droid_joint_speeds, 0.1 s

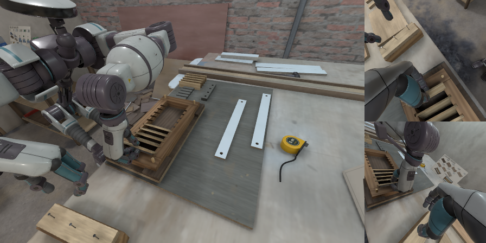R joints 128 85 -73 113 99 -69 -2, 655 -438 183, 0 0 -100, 86 51 0, 53, tips 21 21 153, 30 94 155, 6 95 155. L joints 136 -1 -92 80 99 -90 -7, 658 -221 90, -1 60 -80, -2 80 60, 0, tips 21 -49 153, 29 -69 155, 5 -70 154. Torso joints 256. Base. Camera 1013 -480 525, -38 66 -65, 89 44 -8

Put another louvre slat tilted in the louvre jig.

[0.00, 0.00, 0.00, 0.00, 0.00, 0.00, 0.00, 0.55, 0.000, 0.000, 0.000, 0.000, 0.000, 0.000, 0.000, 0.000, 0.000, 0.00, 0.00, 0.00, 0.00, 0.00, 0.00, 0.00, 1.00, -0.010, 0.091, 0.030, 0.001, -0.066, 0.025, -0.004, -0.034, 0.014, 0.000, 0.000, 0.000, 0.00]
